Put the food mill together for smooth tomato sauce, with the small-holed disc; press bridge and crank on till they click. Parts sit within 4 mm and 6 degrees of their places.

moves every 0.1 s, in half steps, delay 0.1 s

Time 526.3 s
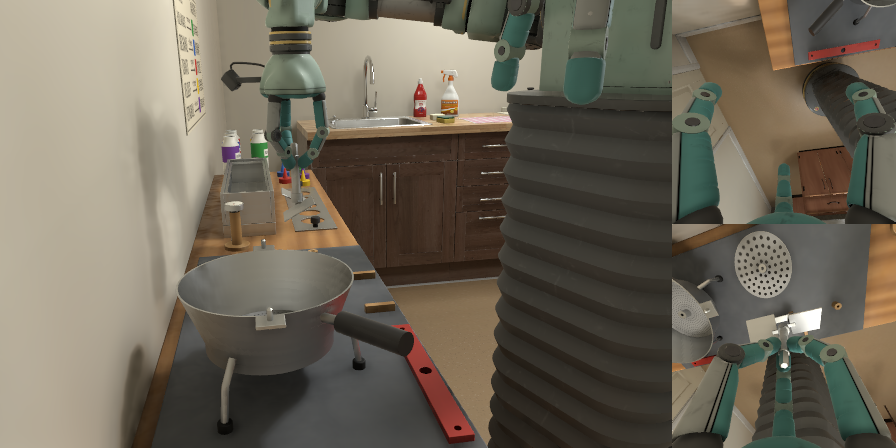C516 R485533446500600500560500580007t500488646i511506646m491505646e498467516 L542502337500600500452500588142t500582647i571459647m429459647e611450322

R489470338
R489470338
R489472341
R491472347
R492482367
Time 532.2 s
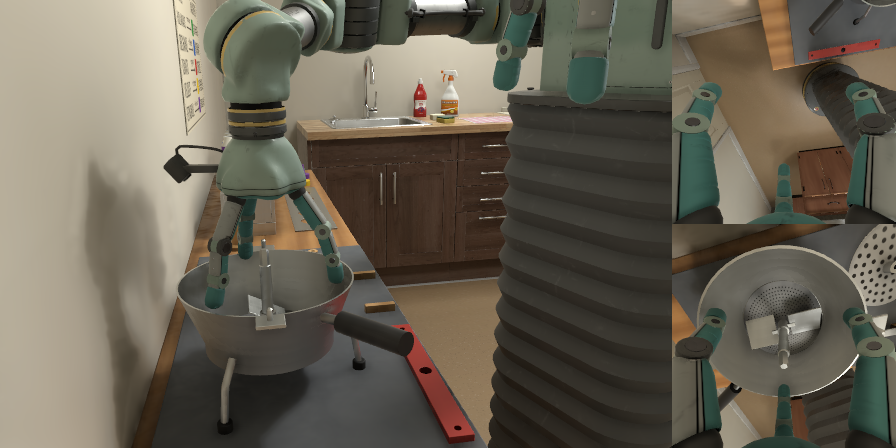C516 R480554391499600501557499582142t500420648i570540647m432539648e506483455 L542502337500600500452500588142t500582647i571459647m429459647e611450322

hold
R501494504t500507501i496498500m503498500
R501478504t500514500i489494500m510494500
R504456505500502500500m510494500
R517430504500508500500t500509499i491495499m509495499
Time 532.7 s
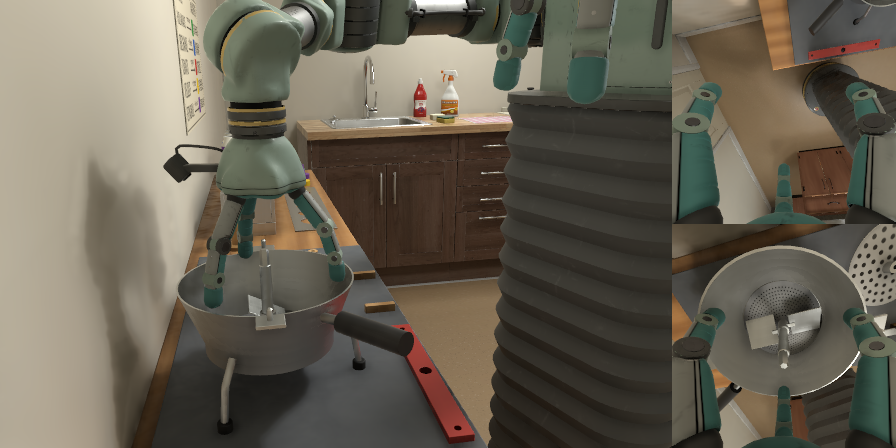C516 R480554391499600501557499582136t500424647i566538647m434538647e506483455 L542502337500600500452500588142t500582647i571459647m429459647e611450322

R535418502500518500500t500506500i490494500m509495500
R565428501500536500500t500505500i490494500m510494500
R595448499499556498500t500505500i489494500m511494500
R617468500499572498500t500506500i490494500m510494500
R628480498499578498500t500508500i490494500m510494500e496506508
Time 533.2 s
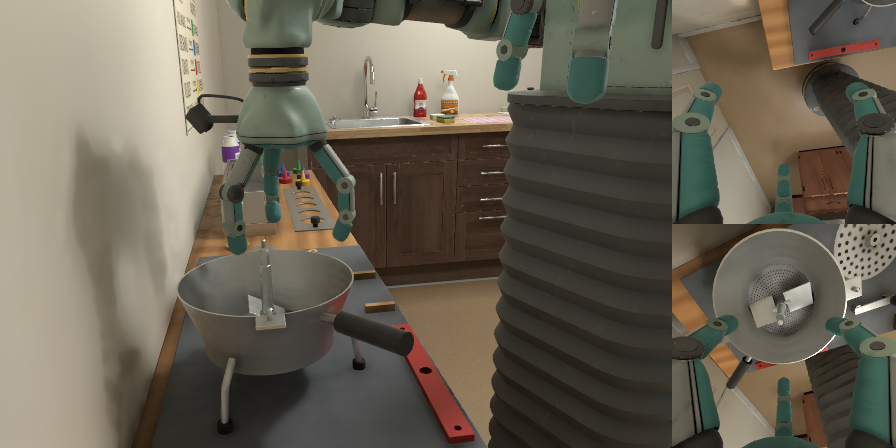C516 R488541390499600501570500572104t500436647i550529647m450529647e505474458 L543502337500600500452500588142t500582647i571459647m429459647e611450322

R631492499499582498500t500509500i490494498m510494498
R631506499499578498500t500509500i490494494m510494494
R624530499499566498500t500509500i490494491m510494490
R611554500500548500500t500508500i495497494m505497494
R585584500500530500500t500511494i496498494m504498494
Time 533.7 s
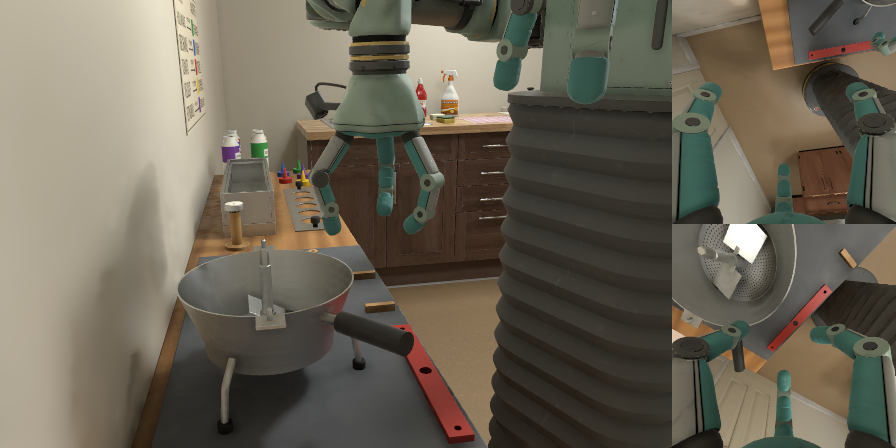C516 R514540389500600500597500526070t500449647i534519641m466519641e504476459 L542502337500600500452500588142t500582647i571459647m429459647e611450322

R562604500t500512491i496498495m504498495
R535616502t500511489
R518618503t500509496i495497497m505497497
R505614503t500511499i486492493m514492493
R503608503t500498502i501500500m499501500
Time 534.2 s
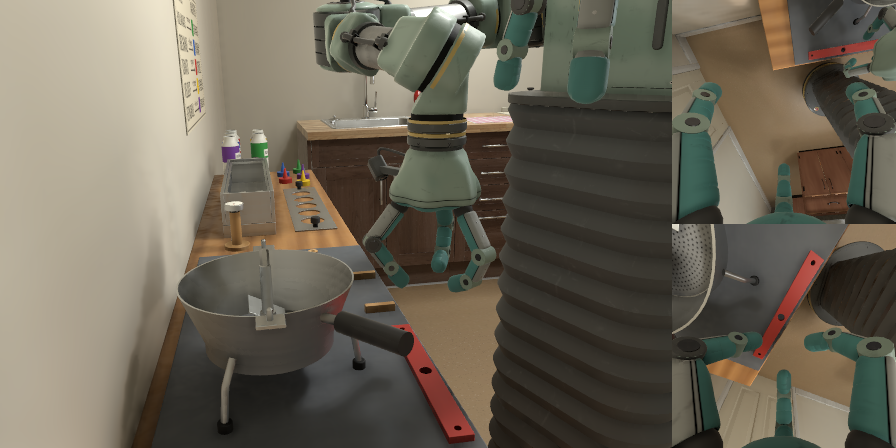C516 R526561389500600501599500513048t500467636i528516634m473516633e507491456 L542502337500600500452500588142t500582647i571459647m429459647e611450322

R503588503t500498496
R503568503t500496497
R501544504i503502501m497502501
R501526504t500500499i501501500
R500512503
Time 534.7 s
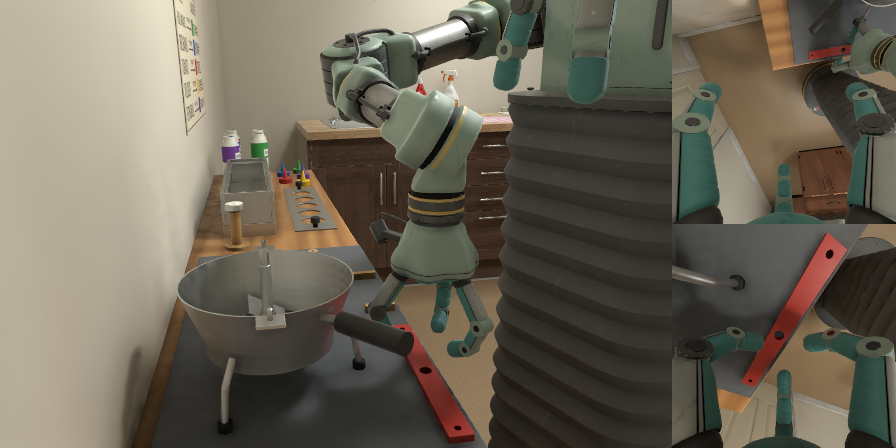C516 R526578389500600501599500513048t500467634i528515633m472516633e509503455 L542502337500600500452500588142t500582647i571459647m429459647e611450322

hold
hold
hold
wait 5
R501510502
R500522500
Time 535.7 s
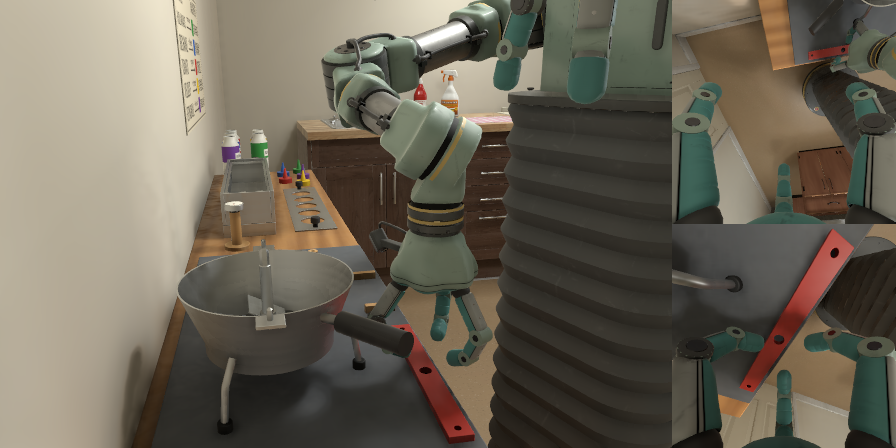C516 R526580389500600500599500513049t500468634i528516633m472516633e510504455 L542502337500600500452500588142t500582647i571459647m429459647e611450322

R501534502
R501536502497498500500
R503530503
R501520504
R501510504
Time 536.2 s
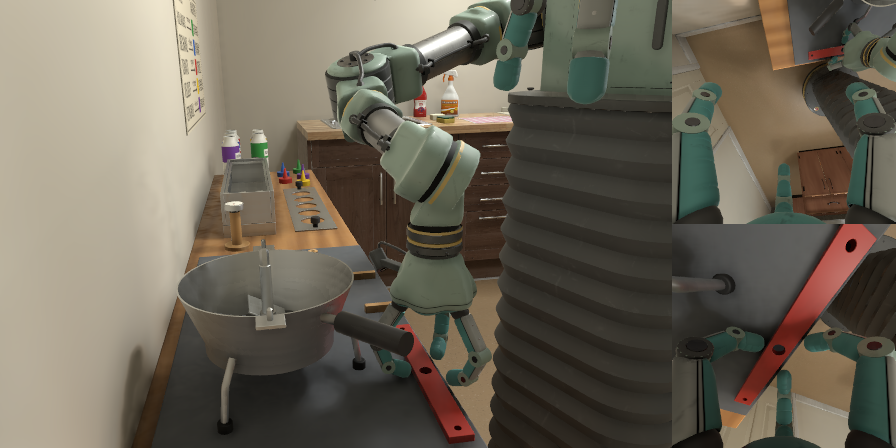C516 R526587388500600500599500514049t500468634i528516633m472516633e511509455 L542502337500600500452500588142t500582647i571459647m429459647e611450322

hold
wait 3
Rt500508499i493496499m507496499
R501498502t500512499i490494499m510494499
Ri489494500m511494500
Rt500501499i500500499m500500499
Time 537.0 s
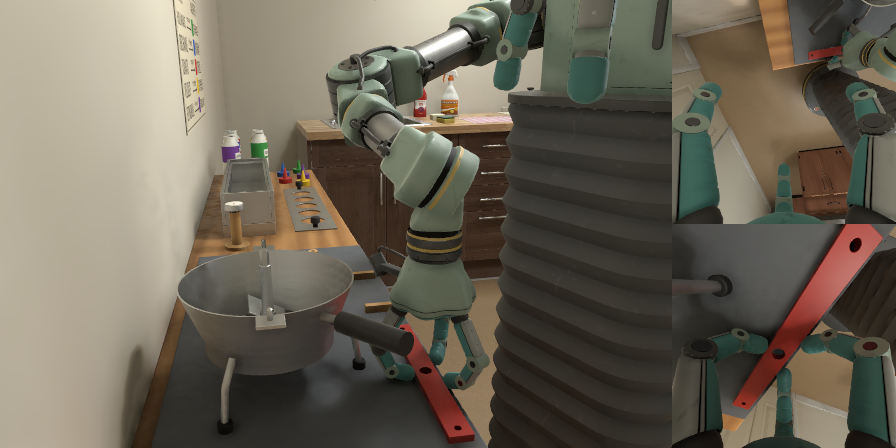C516 R526588389500600499599500514037t500474633i523513633m477513633e511510455 L542502337500600500452500588142t500582647i571459647m429459647e611450322

Rt500502497i498498497m501498497
Rt500503497i498498497m502498497
R500486503t500505498i496497498m503497498
R501468504i497497499
R500434503
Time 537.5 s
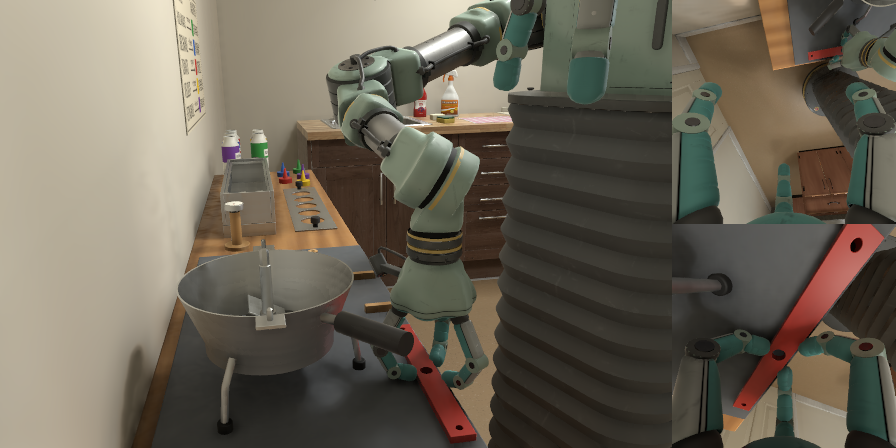C516 R526588388500600499599500514034t500475632i521513632m479513632e511510455 L542502337500600500452500588142t500582647i571459647m429459647e611450322

R501398504
R495368504
R485348504
R464346506
R435354506
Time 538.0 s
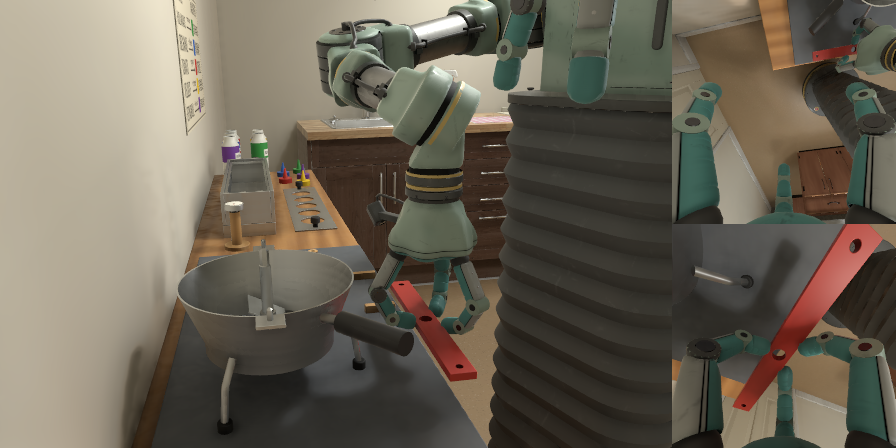C516 R526572388500600499599500514033t500475633i521513632m479513632e507497456 L542502337500600500452500588142t500582647i571459647m429459647e611450322

R401378509500498500500
R373406509
R357434511500498500500
R350452512500498500500
R361466510
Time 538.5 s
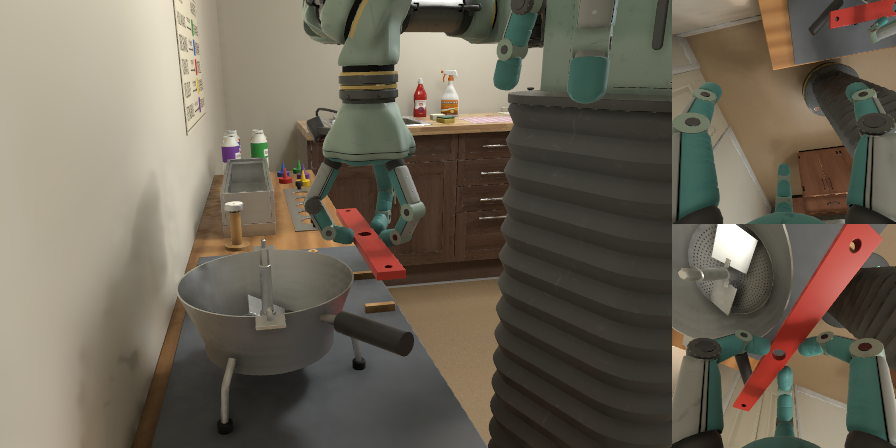C516 R505545389500600499599500515033t500475633i521513632m479513632e504480460 L542502337500600500452500588142t500582647i571459647m429459647e611450322

R381476510
R414490509
R447508508
R474518506
R490522503
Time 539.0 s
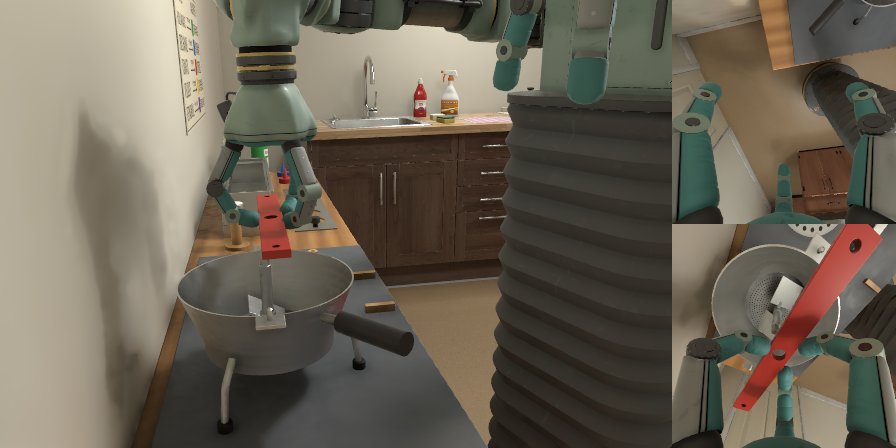C516 R482542391501600499599500515033t500475633i521513632m479513632e505477459 L542502337500600500452500588142t500582647i571459647m429459647e611450322

R497514503
R500508503
hold
hold
hold
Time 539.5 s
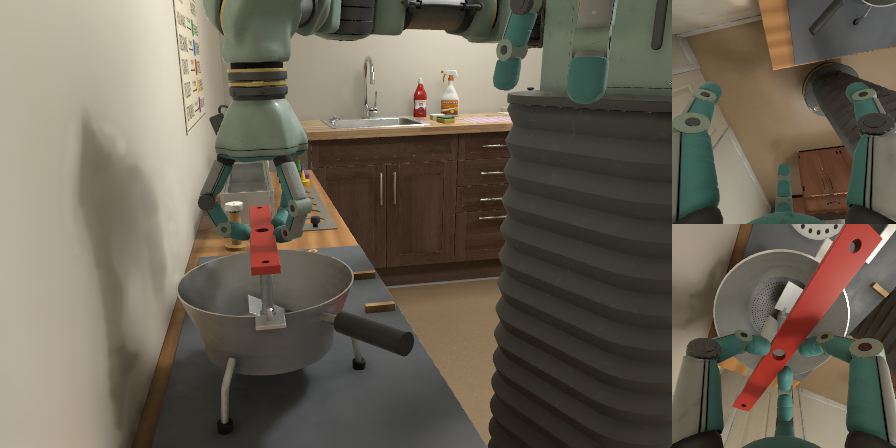C516 R481545391500600499599500515033t500475633i521513632m479513632e505479458 L542502337500600500452500588142t500582647i571459647m429459647e611450322

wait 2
R502496506
R504496507
hold
R504498505
hold
R503498503
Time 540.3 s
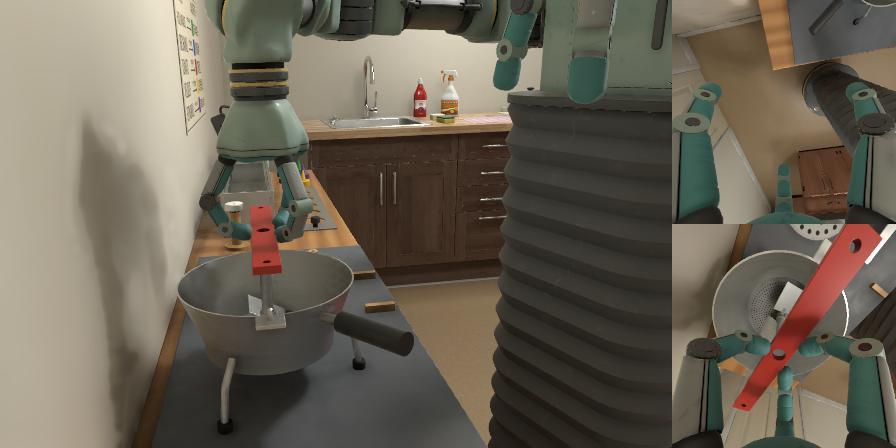C516 R481545391500600499599500515033t500475633i521513632m479513632e505479458 L542502337500600500452500588142t500582647i571459647m429459647e611450322

hold
R503498503
R503508503502500499500
R503520503
R503528503
R503530503503500500500
R501522504
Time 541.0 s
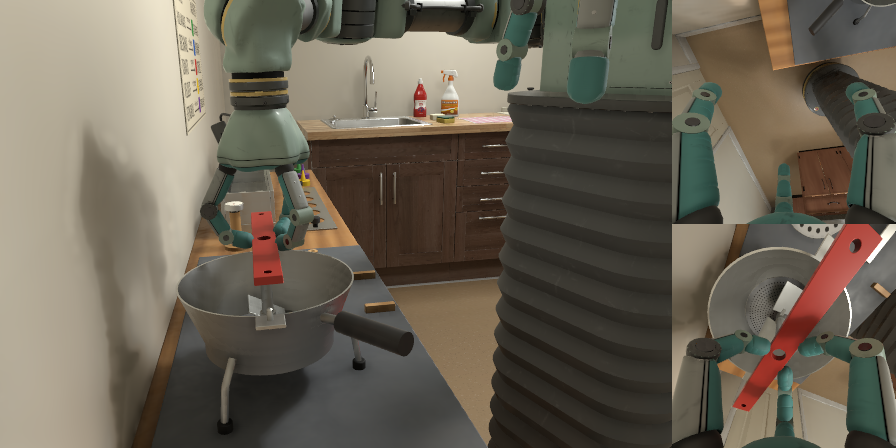C516 R481548391501600500599499515033t500475633i521513632m479513632e505481457 L542502337500600500452500588142t500582647i571459647m429459647e611450322

R501516504
hold
hold
Ri497496497m502497499
hold
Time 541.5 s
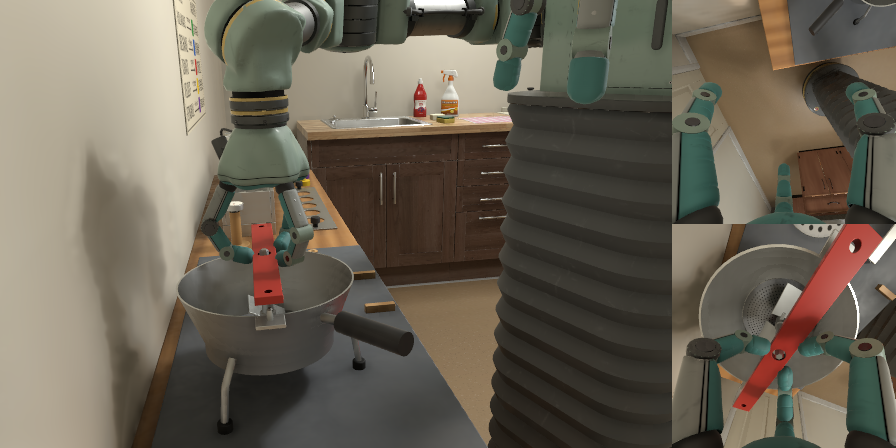C516 R481552391501600501599499515033t500475633i521513632m479513632e506483456 L542502337500600500452500588142t500582647i571459647m429459647e611450322

hold
R504498505499500498500
R504500505
R502506506
R502510506
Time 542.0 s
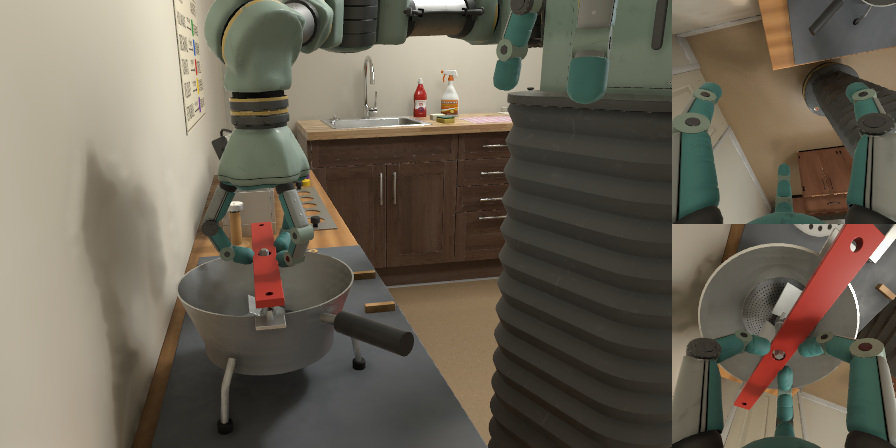C516 R481552391501600501599499515033t500475633i521513631m479513632e506483456 L542502337500600500452500588142t500582647i571459647m429459647e611450322

R502516506i498496499
R501516504
R503516503
R503514503
Ri497497498
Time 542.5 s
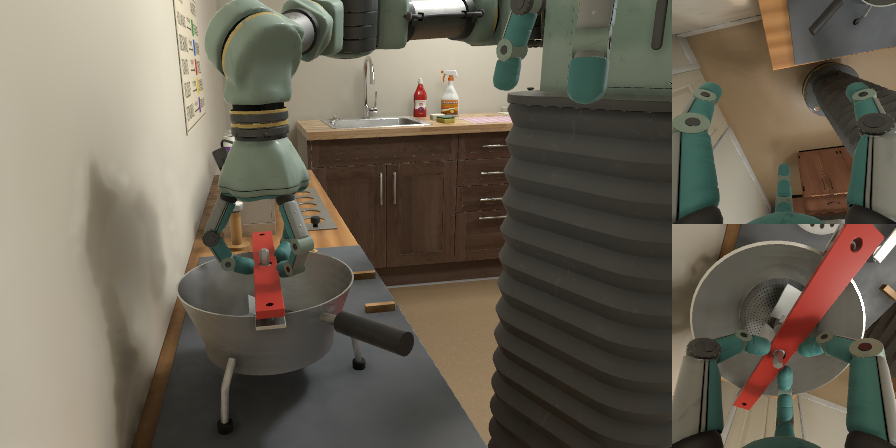C516 R481555391501600501599499515033t500475633i521513632m480513632e506485456 L542502337500600500452500588142t500582647i571459647m429459647e611450322

hold
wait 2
Rt500502499i499499499m501499499
R504492505t500499500i500500501m501500500
R504480505t500498500i501501500m499501500
R501464504t500497500i503501500m497501500
